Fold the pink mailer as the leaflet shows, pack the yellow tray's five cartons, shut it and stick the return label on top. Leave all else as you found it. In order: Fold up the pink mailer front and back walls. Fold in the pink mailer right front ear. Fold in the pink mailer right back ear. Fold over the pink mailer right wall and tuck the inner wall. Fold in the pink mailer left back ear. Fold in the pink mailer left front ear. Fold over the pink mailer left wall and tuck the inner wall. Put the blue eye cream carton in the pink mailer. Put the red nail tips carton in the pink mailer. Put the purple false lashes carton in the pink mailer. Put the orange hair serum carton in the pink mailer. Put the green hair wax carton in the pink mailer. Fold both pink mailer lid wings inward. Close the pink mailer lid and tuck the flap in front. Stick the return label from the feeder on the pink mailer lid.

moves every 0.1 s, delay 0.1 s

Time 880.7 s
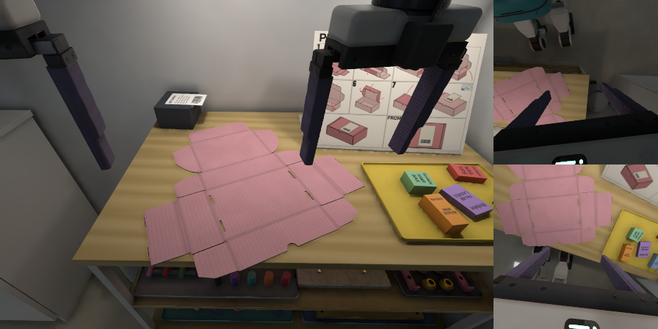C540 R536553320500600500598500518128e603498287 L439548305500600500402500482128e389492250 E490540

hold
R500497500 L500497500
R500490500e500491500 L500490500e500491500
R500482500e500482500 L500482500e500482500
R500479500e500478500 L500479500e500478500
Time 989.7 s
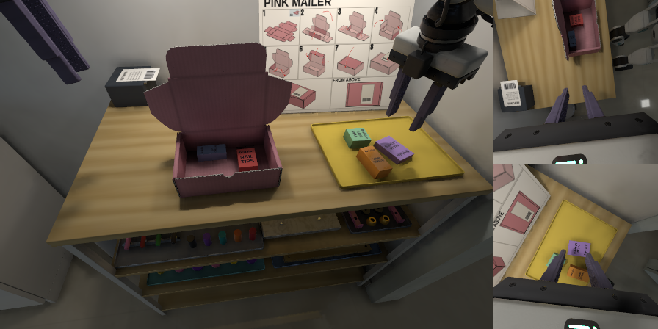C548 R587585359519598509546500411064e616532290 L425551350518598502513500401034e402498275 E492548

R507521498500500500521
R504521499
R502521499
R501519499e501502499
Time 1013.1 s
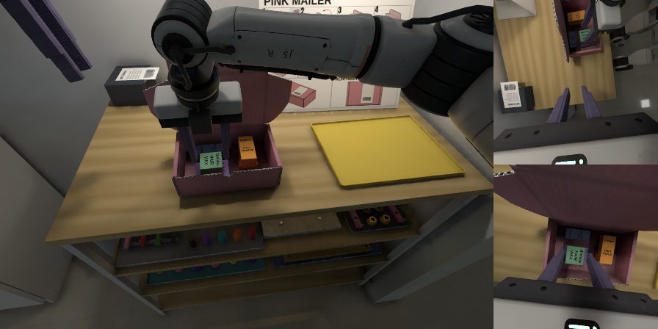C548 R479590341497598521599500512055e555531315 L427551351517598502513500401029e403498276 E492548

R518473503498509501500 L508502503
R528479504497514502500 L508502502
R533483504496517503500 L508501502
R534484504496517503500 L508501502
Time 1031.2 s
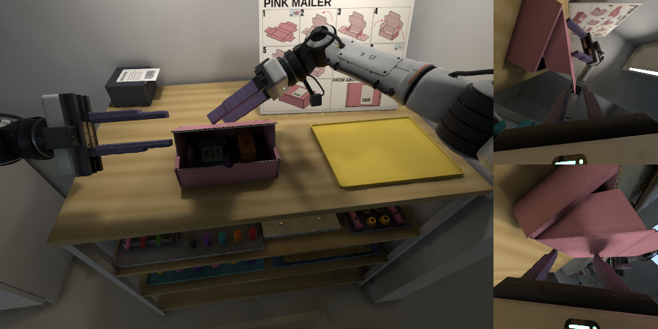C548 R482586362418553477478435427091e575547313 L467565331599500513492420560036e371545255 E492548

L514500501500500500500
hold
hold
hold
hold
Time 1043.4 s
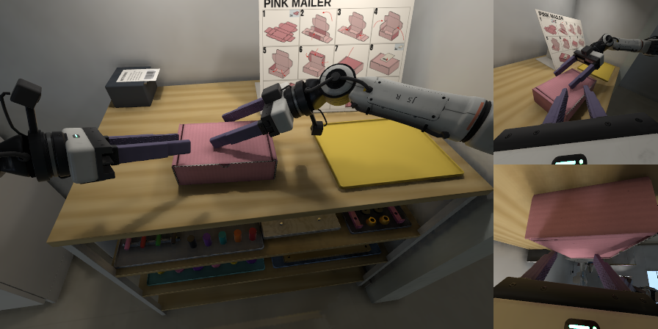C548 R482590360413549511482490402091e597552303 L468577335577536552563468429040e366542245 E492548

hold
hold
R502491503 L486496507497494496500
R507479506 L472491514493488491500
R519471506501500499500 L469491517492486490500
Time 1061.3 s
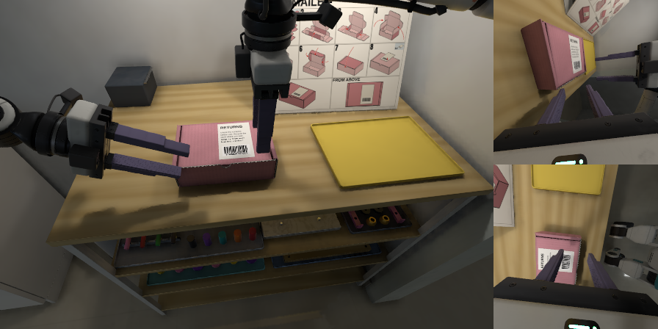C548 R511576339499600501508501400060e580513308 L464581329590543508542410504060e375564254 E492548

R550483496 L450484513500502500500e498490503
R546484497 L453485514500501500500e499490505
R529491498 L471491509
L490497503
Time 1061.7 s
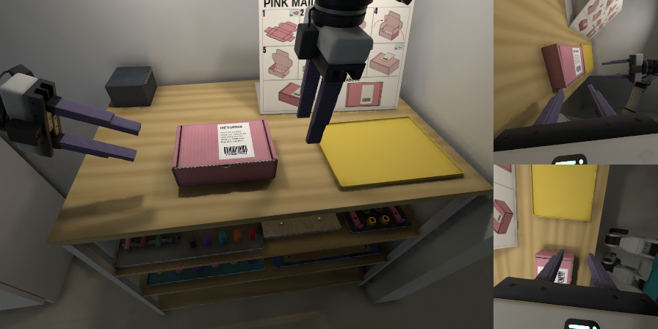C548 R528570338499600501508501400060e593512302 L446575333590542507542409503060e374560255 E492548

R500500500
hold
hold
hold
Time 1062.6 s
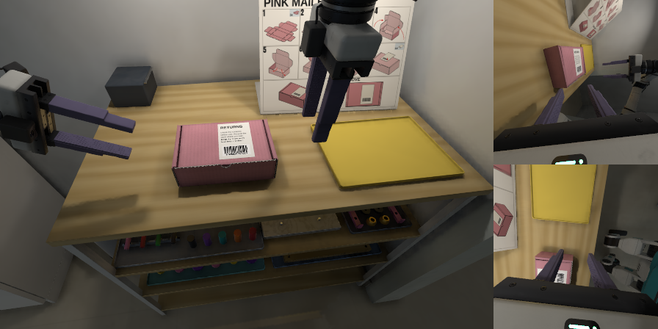C548 R529570337500600501508501400060e594512302 L445575333590542507542409503060e374560255 E492548

done
